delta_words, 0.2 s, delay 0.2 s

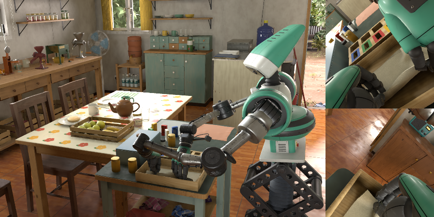R 82 758 1398, -1 100 1, -35 0 -94, 0, tips 19 48 121, 22 59 127, 5 48 123, -13 48 122, -27 49 109. L -54 758 1447, 0 100 0, -36 0 -93, 0, tips 16 -50 121, 22 -60 125, 4 -62 123, -12 -59 122, -28 -85 110. Base. Camera 1594, -1 29 96, 100 2 0

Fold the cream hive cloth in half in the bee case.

R right 2 up 1 away 2 tipaway 0 open 16t496482504i499501498m499515503r501510500l499513500 L up 3 away 4 tipaway 0 open 16t499519504i499497501m500499502r500495500l500518500 B500500500
